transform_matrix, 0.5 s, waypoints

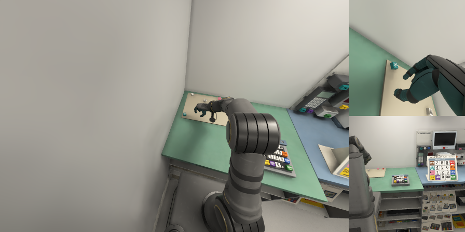R 520 155 82, 14 10 -99, 46 88 15, 15, tips 13 20 104, 13 59 106, 5 37 62. Base. Camera 14 179 638, 62 17 -77, 26 -97 0
matrix: -0.880 0.455 0.139 0.520 0.469 0.878 0.097 0.155 -0.078 0.151 -0.985 0.082; gripper: 0.015; thumb: 0.013 0.020 0.104; index: 0.013 0.059 0.106; middle: 0.005 0.037 0.062
base: 0.000 0.000 0.000

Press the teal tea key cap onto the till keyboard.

matrix: -0.932 -0.335 0.137 0.544 -0.299 0.927 0.227 0.239 -0.203 0.171 -0.964 0.051; gripper: 0.016
